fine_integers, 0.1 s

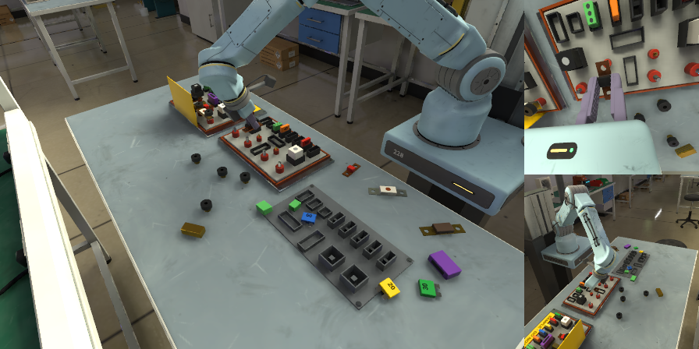R 488 -304 90, -42 0 -91, 0 100 0, 17. Base. Camera 871 320 533, -41 -64 -65, -81 58 -6
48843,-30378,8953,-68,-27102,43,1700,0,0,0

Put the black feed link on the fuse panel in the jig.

48952,-30523,7874,66,-27120,99,0,3,22,-1
